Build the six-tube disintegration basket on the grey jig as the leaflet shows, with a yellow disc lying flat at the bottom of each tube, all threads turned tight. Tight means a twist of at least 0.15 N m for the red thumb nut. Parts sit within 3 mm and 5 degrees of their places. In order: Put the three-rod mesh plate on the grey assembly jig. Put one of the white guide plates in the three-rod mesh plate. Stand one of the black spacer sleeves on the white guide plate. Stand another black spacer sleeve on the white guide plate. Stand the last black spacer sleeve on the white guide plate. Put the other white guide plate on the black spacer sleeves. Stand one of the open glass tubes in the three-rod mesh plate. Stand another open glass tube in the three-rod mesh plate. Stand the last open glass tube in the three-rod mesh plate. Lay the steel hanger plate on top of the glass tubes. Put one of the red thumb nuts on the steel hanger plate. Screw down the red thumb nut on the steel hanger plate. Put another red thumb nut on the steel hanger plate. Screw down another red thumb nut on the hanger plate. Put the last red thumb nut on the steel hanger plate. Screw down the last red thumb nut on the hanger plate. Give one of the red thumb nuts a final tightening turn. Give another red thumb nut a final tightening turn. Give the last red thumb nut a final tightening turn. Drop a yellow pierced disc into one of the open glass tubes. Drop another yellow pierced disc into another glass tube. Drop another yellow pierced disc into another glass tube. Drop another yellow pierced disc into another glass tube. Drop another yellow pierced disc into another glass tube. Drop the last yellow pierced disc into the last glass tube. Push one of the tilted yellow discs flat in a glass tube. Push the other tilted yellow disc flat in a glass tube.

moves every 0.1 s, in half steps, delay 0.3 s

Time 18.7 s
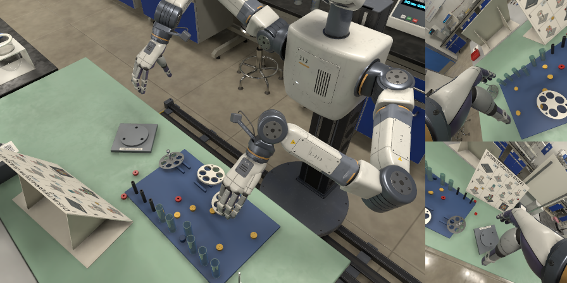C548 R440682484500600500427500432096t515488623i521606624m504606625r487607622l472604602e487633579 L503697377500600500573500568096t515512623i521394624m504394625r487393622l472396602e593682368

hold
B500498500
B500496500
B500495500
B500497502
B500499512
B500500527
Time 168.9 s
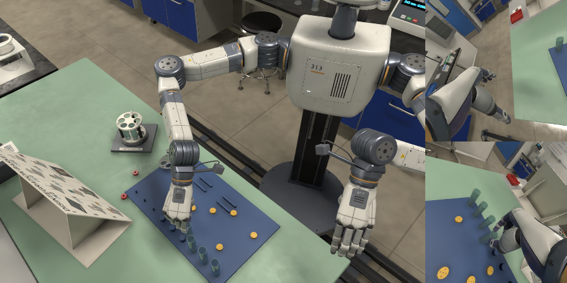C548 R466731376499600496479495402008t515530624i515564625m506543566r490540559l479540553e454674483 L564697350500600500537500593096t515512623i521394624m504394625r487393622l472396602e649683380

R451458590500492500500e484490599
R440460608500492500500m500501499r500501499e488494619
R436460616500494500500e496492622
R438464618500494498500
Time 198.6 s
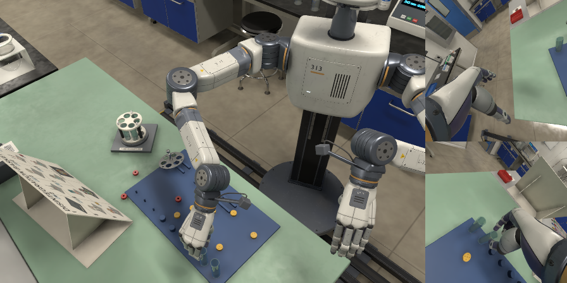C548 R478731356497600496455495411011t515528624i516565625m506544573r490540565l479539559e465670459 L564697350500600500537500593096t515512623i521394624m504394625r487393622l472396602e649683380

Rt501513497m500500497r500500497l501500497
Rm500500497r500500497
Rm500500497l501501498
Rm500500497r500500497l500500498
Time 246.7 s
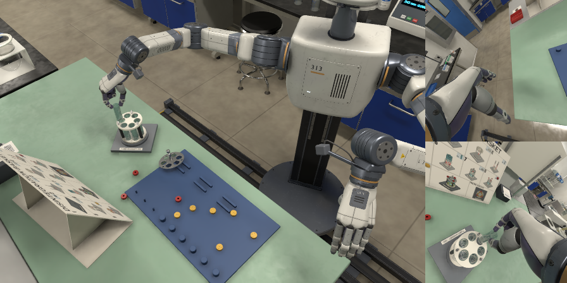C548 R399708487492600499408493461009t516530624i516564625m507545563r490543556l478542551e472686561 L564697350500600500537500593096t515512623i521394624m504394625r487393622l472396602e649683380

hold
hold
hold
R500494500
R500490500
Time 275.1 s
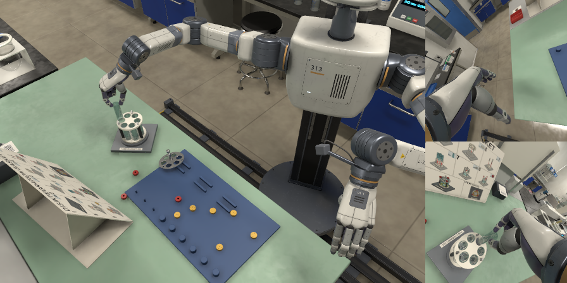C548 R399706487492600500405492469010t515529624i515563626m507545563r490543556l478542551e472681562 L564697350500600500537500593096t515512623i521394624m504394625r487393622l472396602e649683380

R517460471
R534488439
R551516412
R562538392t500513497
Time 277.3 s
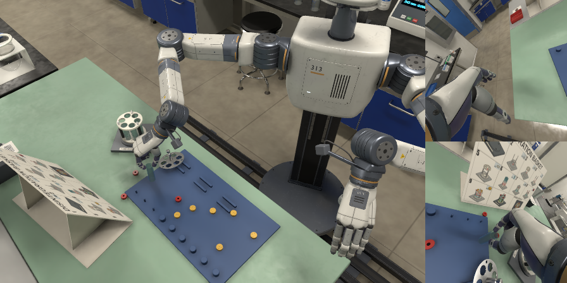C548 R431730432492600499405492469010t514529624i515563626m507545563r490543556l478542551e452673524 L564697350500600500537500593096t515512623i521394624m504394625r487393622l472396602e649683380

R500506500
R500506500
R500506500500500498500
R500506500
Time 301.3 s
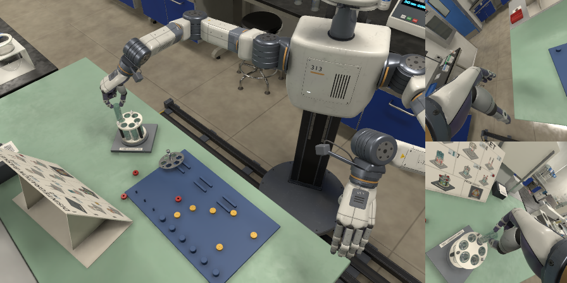C548 R399708487491600500405491469009t515529624i515563625m507545563r490543555l478541551e472676563 L564697350500600500537500593096t515512623i521394624m504394625r487393622l472396602e649683380

R500490502
R500490500
R500494500
hold
hold
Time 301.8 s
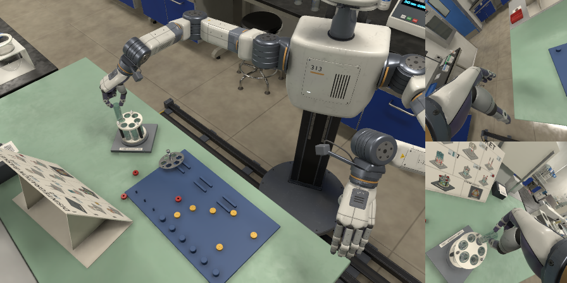C548 R399707487491600501405491469009t515529624i515563625m507545563r490543555l478541551e472676563 L564697350500600500537500593096t515512623i521394624m504394625r487393622l472396602e649683380

hold
R500476500
R502452498
R510444488
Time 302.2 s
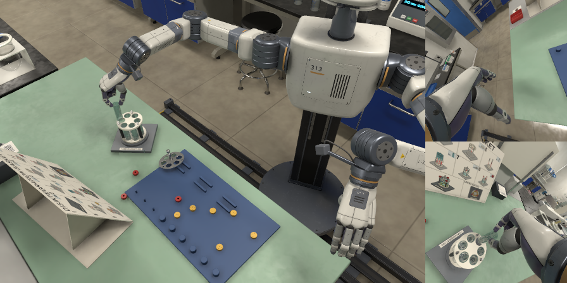C548 R399706487491600501405491469009t515529624i515563625m507545563r490543555l478541551e472676563 L564697350500600500537500593096t515512623i521394624m504394625r487393622l472396602e649683380

R519458471
R534488439
R549516412
R562538392500500498500
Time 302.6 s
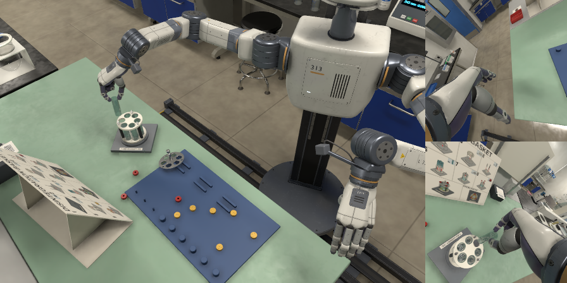C548 R401697485491600500405491469009t515529624i515563625m507545563r490543555l478541551e470675561 L564697350500600500537500593096t515512623i521394624m504394625r487393622l472396602e649683380

R568550385
R568556383
R566562388
R564566390
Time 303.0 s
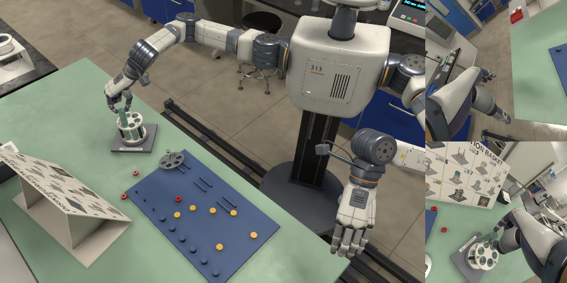C548 R411703466491600500405492470009t515529624i515563625m507545563r490543555l478541551e464673552 L564697350500600500537500593096t515512623i521394624m504394625r487393622l472396602e649683380

R562570394498500500500
R557572404
R549572418
R532564447
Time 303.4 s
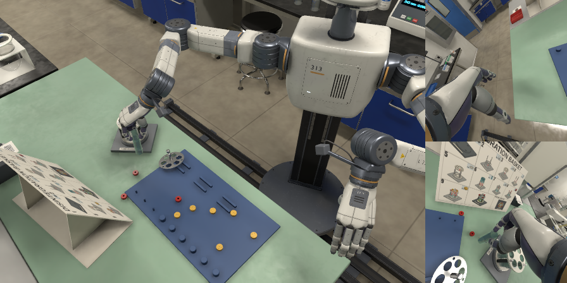C548 R423714447491600500405492470009t515529624i515563625m507545563r490543555l478541551e458672540 L564697350500600500537500593096t515512623i521394624m504394625r487393622l472396602e649683380

R515550473
R504530494
hold
hold
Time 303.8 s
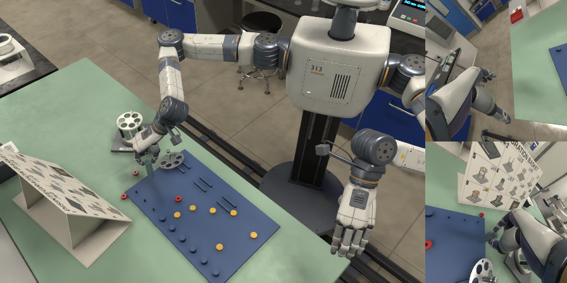C548 R431727433491600500405492470009t515529624i515563625m507545563r490543555l478541551e453674525 L564697350500600500537500593096t515512623i521394624m504394625r487393622l472396602e649683380

hold
hold
R500502500500500498500
R498504500t500513496
R498506500
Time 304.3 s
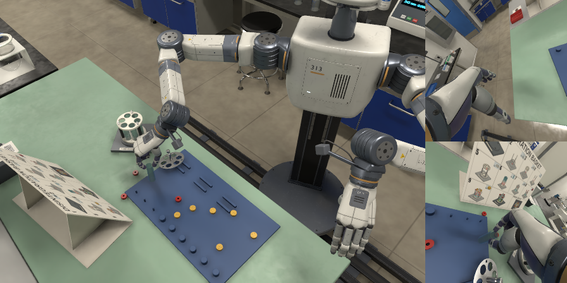C548 R431730432491600500405492470009t515529624i515563625m507545563r490543555l478541551e452675524 L564697350500600500537500593096t515512623i521394624m504394625r487393622l472396602e649683380

R500506498500500498500
R500506498
R500506498502500498500
R500506500502500498500
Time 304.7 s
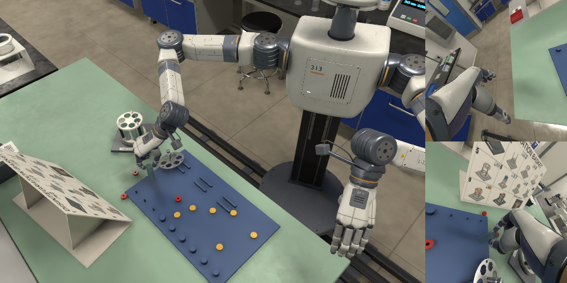C548 R431731432492600500405492470009t515529624i515563625m507545563r490543555l478541551e452675524 L564697350500600500537500593096t515512623i521394624m504394625r487393622l472396602e649683380

R500506500
R500506500500500498500
R500506500500500498500
R500500500500500500500
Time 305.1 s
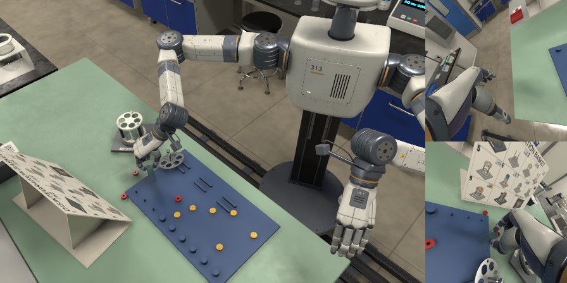C548 R431732432494600500405494470009t515529624i515563625m507545563r490543555l478541551e452675523 L564697350500600500537500593096t515512623i521394624m504394625r487393622l472396602e649683380

hold
hold
R500500500
hold
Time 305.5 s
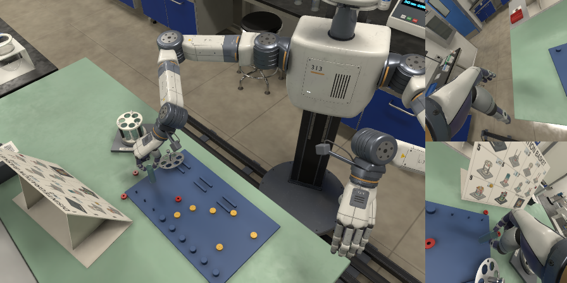C548 R431732432494600500405495470009t515530624i515563625m507545563r490543555l478541551e452675523 L564697350500600500537500593096t515512623i521394624m504394625r487393622l472396602e649683380

hold
Rt501508498i502491498
Rt500502500i500498500
Rt500498500i500501500
Rt500496500i500503500
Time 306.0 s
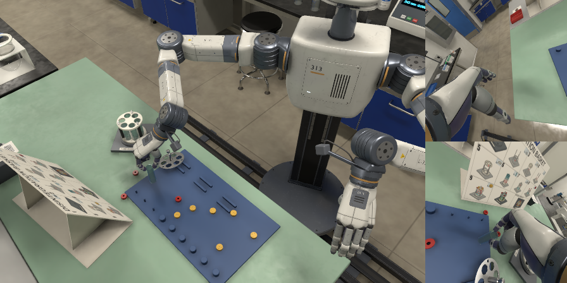C548 R431732432494600500405494470009t515530624i515563625m507545563r490543555l478541551e452675523 L564697350500600500537500593096t515512623i521394624m504394625r487393622l472396602e649683380

Rt500494500i500507500m500500501r500500501l500500501
Rt501491500i500510500m500498504r500498504
Rt501494500i500507499m500500506r500497505l500499504
Rm499500506r500498506l501497505
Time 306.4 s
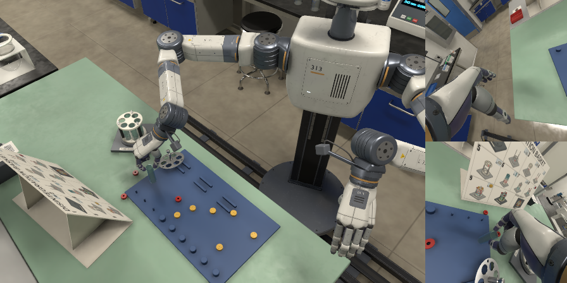C548 R431732432494600500405494470014t514526624i515566626m507545563r490543556l478541551e452675523 L564697350500600500537500593096t515512623i521394624m504394625r487393622l472396602e649683380

Rt500499500i500501500m499500506l501498506
Rm500499505l500500503
Rr500500502l500501503
Rm500500502r500500502l501500502
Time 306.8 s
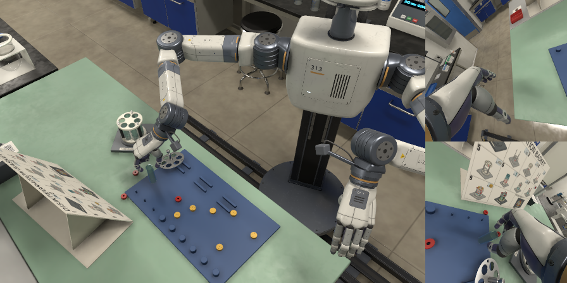C548 R431732432494600500405494470024t515520624i515574625m507545569r490540561l478540554e452675523 L564697350500600500537500593096t515512623i521394624m504394625r487393622l472396602e649683380

Rr500500502l501500501
Rr500500502l500500501
hold
Rt500502500i500498500
R500482500t500503500i500497500
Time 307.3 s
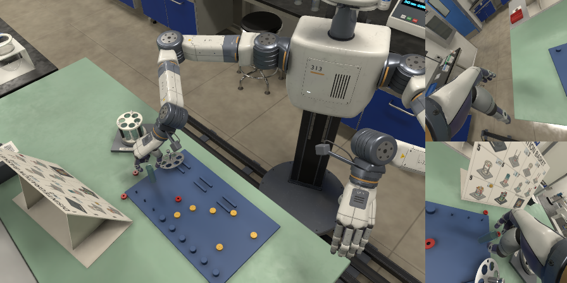C548 R431732432494600500405494470025t515519624i515575625m506544574r490540565l479539559e452675523 L564697350500600500537500593096t515512623i521394624m504394625r487393622l472396602e649683380

R500460500t500501500i500499500
R498456500498500498500t500502500i500497500
R498474502t499500500i500499500
R498492502496500498500t500503500i500496500
Rt500500501i499500500
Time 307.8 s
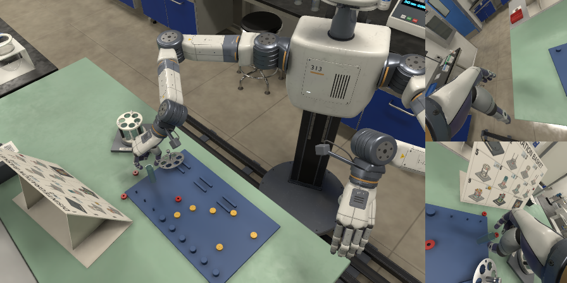C548 R431727432494600500405494470022t515521624i515573625m506544574r490540566l478539560e452675523 L564697350500600500537500593096t515512623i521394624m504394625r487393622l472396602e649683380

hold
Rt500499500
hold
R500504500
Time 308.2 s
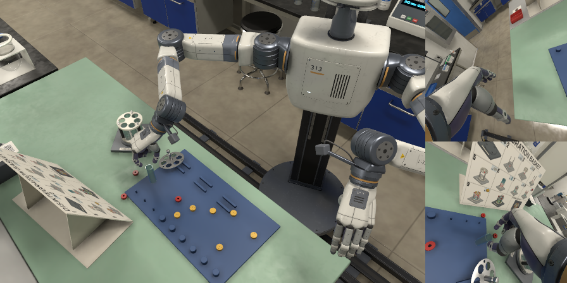C548 R431725432495600498405495470021t515522625i515572625m506544574r490540566l478539560e453674525 L564697350500600500537500593096t515512623i521394624m504394625r487393622l472396602e649683380

R498518500502500500500
R500528500
R500532500
R500526500
R500516500
hold
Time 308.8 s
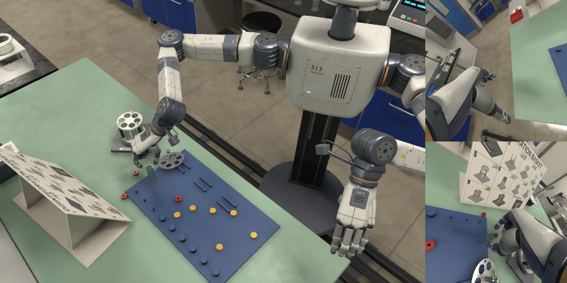C548 R431728432495600499405495470021t515522624i515572625m506544574r490540566l478539560e453674524 L564697350500600500537500593096t515512623i521394624m504394625r487393622l472396602e649683380

hold
Rt500503500i500497500
Rt500509500i501490500
Rt500505499i501495499m500500499r500500499l501500499
Rt500504500i500494500m500500501r500501500l501500500
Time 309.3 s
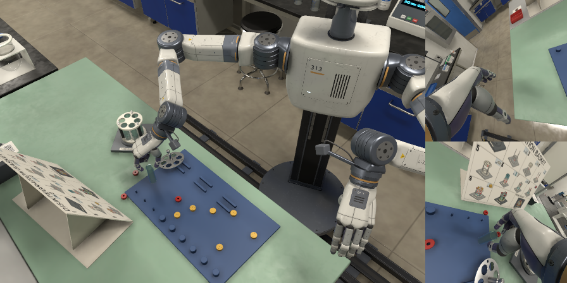C548 R431732432495600499405495470021t515522624i515572625m506544574r490540566l478539560e452675524 L564697350500600500537500593096t515512623i521394624m504394625r487393622l472396602e649683380

Rt500499500i500499500
Rt500504499i500495499m500500499
Rt501509498i501491497m500500497r500500497l500500497
Rt501513497i501488497
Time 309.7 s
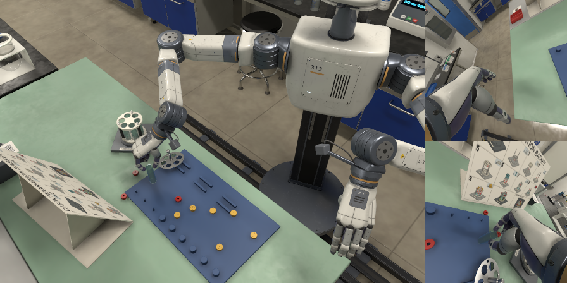C548 R431732432495600499405495470012t515527624i515565626m506544574r490540566l479539559e452675524 L564697350500600500537500593096t515512623i521394624m504394625r487393622l472396602e649683380

Rm500500497r500500497
Rt501513497i502489497m500500497r500500497l501500498
Ri502488496m500500497l501501498
Rm500500497r500500497l501501498
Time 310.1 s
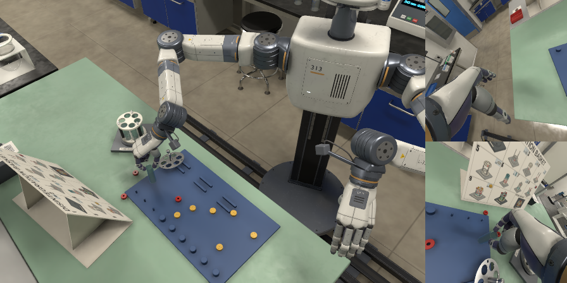C548 R431732432495600499405495470009t515529624i515563625m506544572r490541563l479539557e452675524 L564697350500600500537500593096t515512623i521394624m504394625r487393622l472396602e649683380

Rm500500497r500500497l500500498
hold
R500492500m500500497r500501497l500500498
R500468500
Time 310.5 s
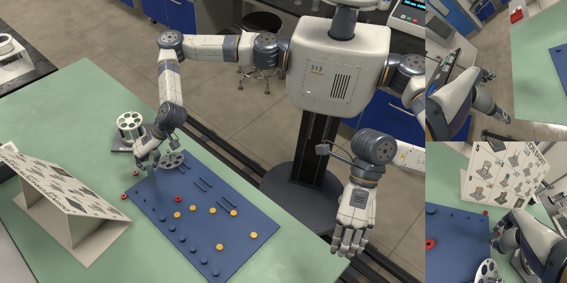C548 R431732432495600499405495470009t515529624i515563625m506544568r490541560l479540554e452675524 L564697350500600500537500593096t515512623i521394624m504394625r487393622l472396602e649683380

R498444502m500500497l500501498
R494430508
R485428527m500501498r499501499
R468430557
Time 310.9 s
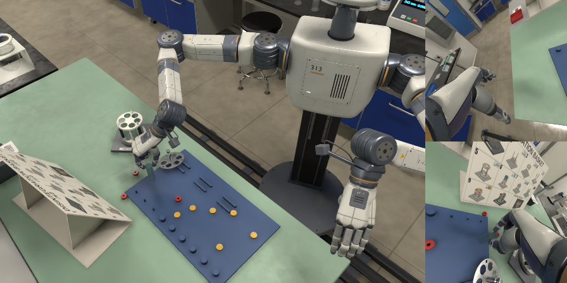C548 R431728432495600499405495470009t515529624i515563625m506544565r491541557l479540552e453675524 L564697350500600500537500593096t515512623i521394624m504394625r487393622l472396602e649683380

R451436586
R438440608
R432444619
R430450623e543500590
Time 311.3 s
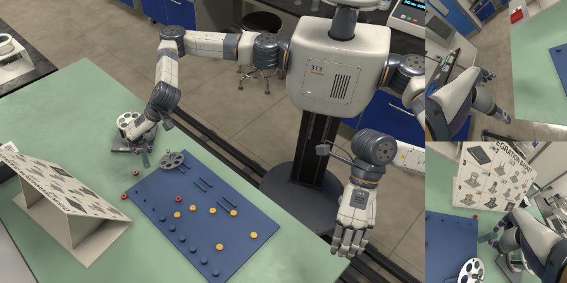C548 R427714439495600499405495470010t515529624i515563625m507545562r490542556l479541551e454673529 L564697350500600500537500593096t515512623i521394624m504394625r487393622l472396602e649683380

R430456623e543508580
R430464623
R432474617
R442490600500500500500
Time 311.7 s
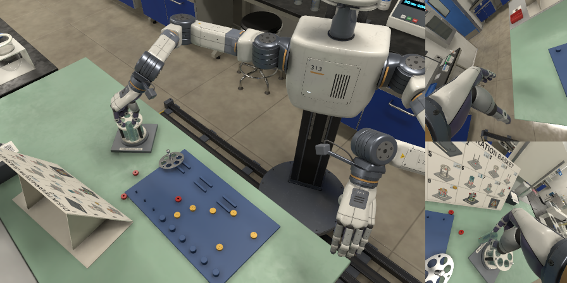C548 R413704462495600499405495470010t515529624i515563625m507545562r490542556l478541551e461671548 L564697350500600500537500593096t515512623i521394624m504394625r487393622l472396602e649683380

R457508576
R476528543
R491538516
R500526500
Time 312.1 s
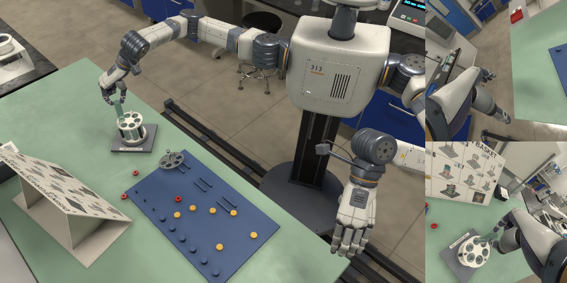C548 R401700483496600498405495470010t515529624i515563625m507545562r490542556l478541551e469672559 L564697350500600500537500593096t515512623i521394624m504394625r487393622l472396602e649683380

R500510498
R500500500
hold
hold
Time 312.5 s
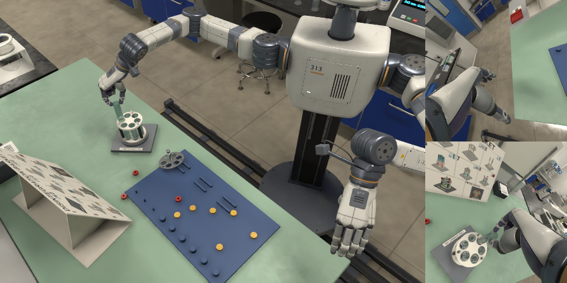C548 R399705487496600499405495470010t515529624i515563625m507545562r490542556l478541551e472672563 L564697350500600500537500593096t515512623i521394624m504394625r487393622l472396602e649683380

R500502500
R500504500500500502500
R500506500500500504500t500513496r500501499l500501500
R500506500502500504500
R500506500
R502506500
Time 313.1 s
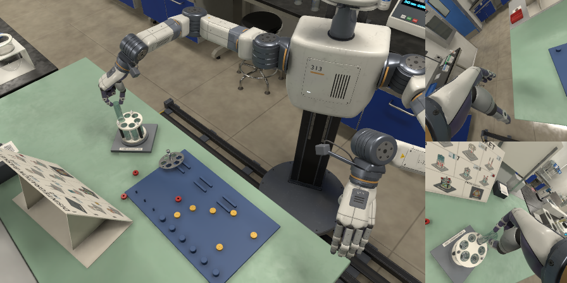C548 R399705487495600499405495470010t515529624i515563625m507545562r490542556l478541551e472672563 L564697350500600500537500593096t515512623i521394624m504394625r487393622l472396602e649683380

R500508500
R500508500
R500508500
R500508500
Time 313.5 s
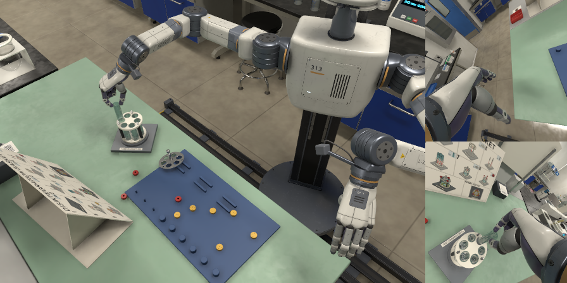C548 R399707487493600500405494470010t515529624i515563625m507545562r490543556l478542551e472672563 L564697350500600500537500593096t515512623i521394624m504394625r487393622l472396602e649683380

R500508500e500506502
R500498500
hold
hold
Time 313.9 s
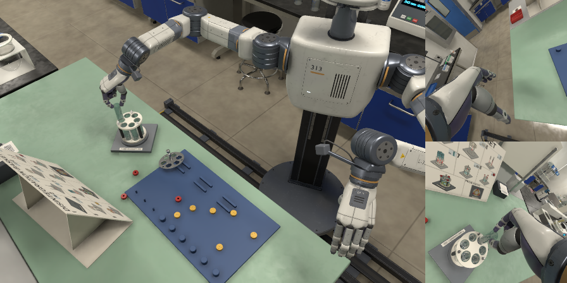C548 R399708487493600499405493470010t514529624i515563625m507545562r490543556l478542551e473672563 L564697350500600500537500593096t515512623i521394624m504394625r487393622l472396602e649683380

hold
hold
hold
hold
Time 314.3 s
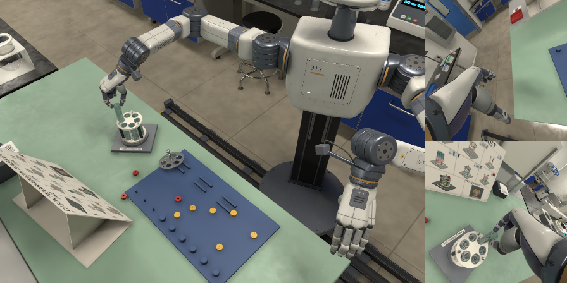C548 R399708487493600500405494470010t514529624i515563625m507545562r490543556l478542551e472673563 L564697350500600500537500593096t515512623i521394624m504394625r487393622l472396602e648683380

R500494500
R500490500
R500490500
hold
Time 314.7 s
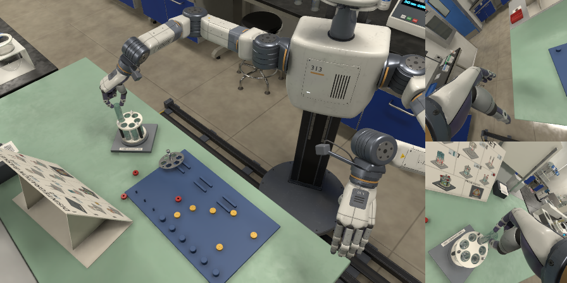C548 R399708487493600500405494470010t514529624i515563625m507545562r490543556l478542551e472673563 L564697350500600500537500593096t515512623i521394624m504394625r487393622l472396602e648683380

hold
hold
R500500500500500502500
R500500498
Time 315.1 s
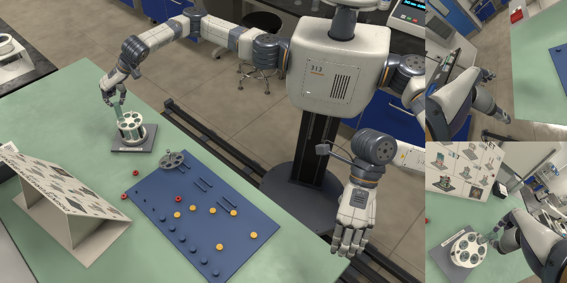C548 R399706487493600500405494470010t514529624i515563625m507545562r490543556l478542551e472673563 L564697350500600500537500593096t515512623i521394624m504394625r487393622l472396602e648683380

R500502498502500502500
R500506498
R500510500
R500510500
R500510502
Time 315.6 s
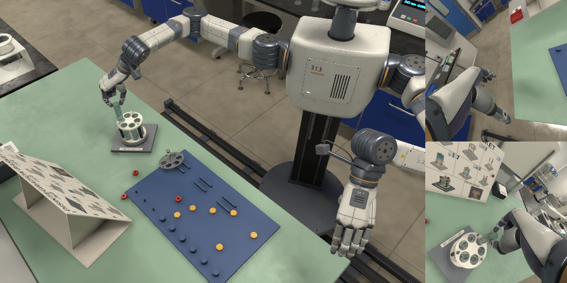C548 R399706487492600500405493470010t514529624i515563625m507545562r490543556l478542551e472673563 L564697350500600500537500593096t515512623i521394624m504394625r487393622l472396602e648683380

R502510500
R500500500
hold
hold
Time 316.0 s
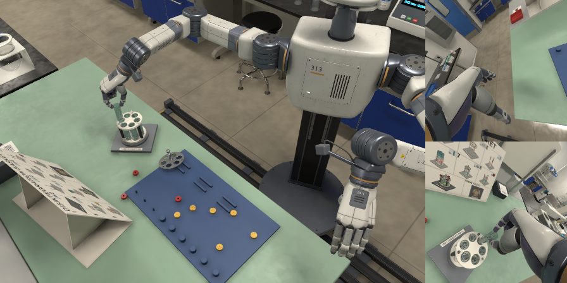C548 R399708487492600500405492469010t514529624i515563625m507545562r490543556l478542551e472672563 L564697350500600500537500593096t515512623i521394624m504394625r487393622l472396602e648683380

hold
hold
hold
hold
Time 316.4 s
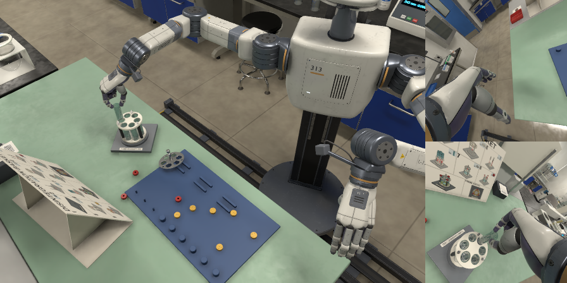C548 R399708487492600500405493469010t514529624i515563625m507545562r490543556l478542551e472672563 L564697350500600500537500593096t515512623i521394624m504394625r487393622l472396602e649683380

R500494500
R500490500t502513497
R500490500
hold
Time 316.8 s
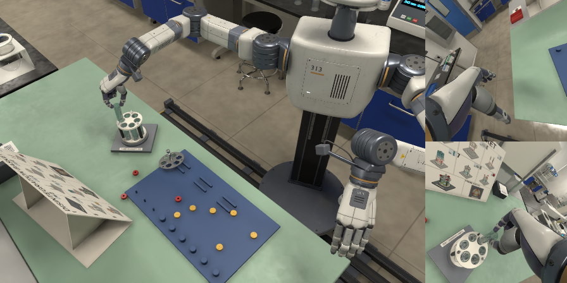C548 R399708487492600500405493469010t514529624i515563625m507545562r490543556l478542551e472672563 L564697350500600500537500593096t515512623i521394624m504394625r487393622l472396602e649683380

hold
hold
hold
hold
R498502500
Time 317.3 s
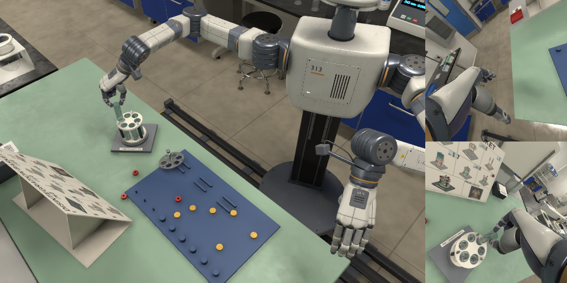C548 R399706487492600500405493469010t515529624i515563625m507545562r490543556l478542551e472672563 L564697350500600500537500593096t515512623i521394624m504394625r487393622l472396602e648683380

R498506500
R500510500
R500510500
R500510500
R500500500
hold
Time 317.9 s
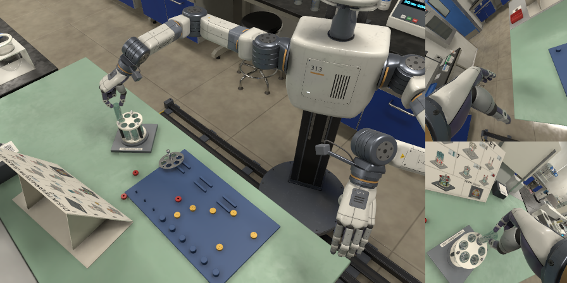C548 R399708487492600500405493469010t515529624i515563625m507545562r490543556l478542551e472672563 L564697350500600500537500593096t515512623i521394624m504394625r487393622l472396602e648683380

hold
hold
hold
hold
